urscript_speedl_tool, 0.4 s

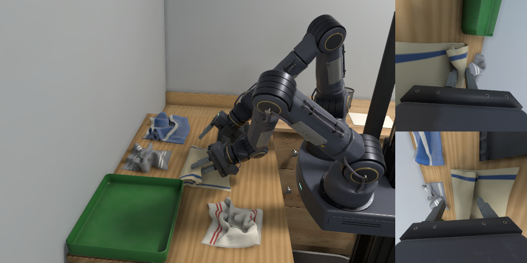R 63 638 1155, -62 78 9, 77 63 -10, 78. L 11 677 1038, -85 51 12, -51 -86 7, 18. Base. Camera 706, 1 46 89, 100 -2 0

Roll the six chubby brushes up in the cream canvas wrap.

speedl(in_tool([0.001, -0.033, 0.011, -0.63, -0.01, 0.00]), a=5) # right
rq_move(74) # right
speedl(in_tool([-0.001, 0.000, 0.000, 0.00, 0.00, 0.00]), a=5) # left
rq_move(214) # left
set_base([0.000, 0.000, 0.000])
